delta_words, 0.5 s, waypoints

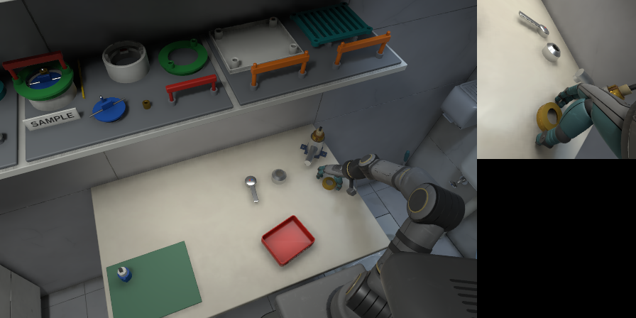R 336 1039 638, 5 100 1, -75 3 66, 64, tips 12 1 104, 18 80 105, 3 76 105. Base. Camera 1053, 1 81 58, 100 -1 0

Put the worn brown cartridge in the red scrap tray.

R left 10 up 63 away 24 tipaway 7 ccw 6 tipright 3 close 17t500509500i500490500m500495500 B500500500
